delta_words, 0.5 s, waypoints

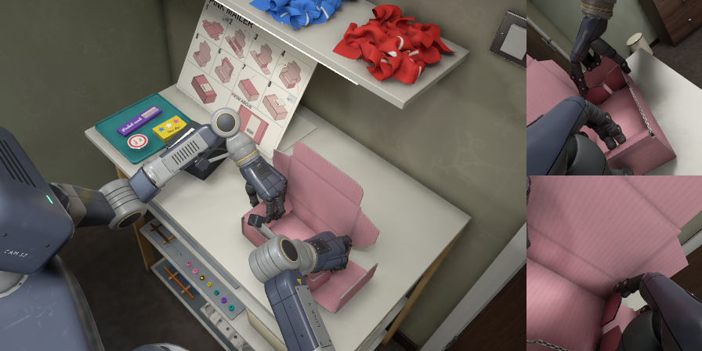R 162 863 501, 16 98 11, 79 -19 58, 96, tips 16 -11 122, 23 106 124, 7 107 125, -10 40 66, -22 39 60. L 47 875 634, 15 98 -14, -70 21 68, 28, tips 15 -15 125, 24 -57 126, 6 -58 125, -10 -41 61, -21 -40 55. Base. Camera 925, 3 76 65, 100 -4 0

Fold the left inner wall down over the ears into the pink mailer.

R left 2 down 14 near 2 tipnear 2 tipleft 3 close 8t501503501m499478503r500500500l500500500 L left 5 down 3 away 7 tipaway 0 close 18t500493499i499506498m500505498r500499498l500500499 B500500500
